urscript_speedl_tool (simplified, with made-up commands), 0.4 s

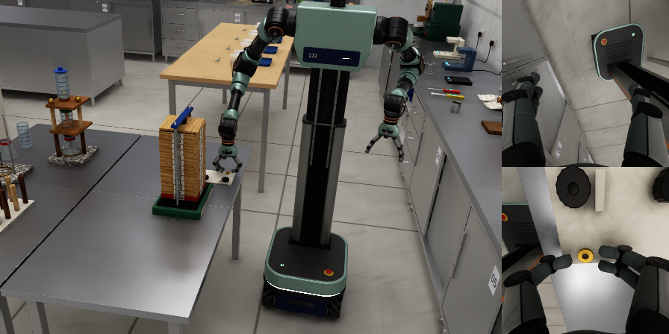R -64 1068 2038, 0 100 0, -99 0 15, 34, tips 0 -26 129, 12 25 130, -12 25 131. L 626 878 1906, 0 100 0, -89 0 46, 126, tips 0 75 145, 12 -74 147, -12 -74 147. Base. Camera 1085, 2 45 89, 100 -4 0

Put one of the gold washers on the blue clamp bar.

right: speedl(in_tool([-0.001, 0.001, 0.018, 0.00, 0.00, 0.00]), a=5)
right: rq_move(185)
right: set_thumb([0.000, 0.000, 0.000])
right: set_index([0.000, 0.000, 0.000])
right: set_middle([0.000, 0.000, 0.000])
left: speedl(in_tool([0.000, 0.000, 0.000, 0.00, 0.00, 0.00]), a=5)
left: rq_move(0)
left: set_thumb([0.000, 0.000, 0.000])
left: set_index([0.000, 0.000, 0.000])
left: set_middle([0.000, 0.000, 0.000])
set_base([0.000, 0.000, 0.000])
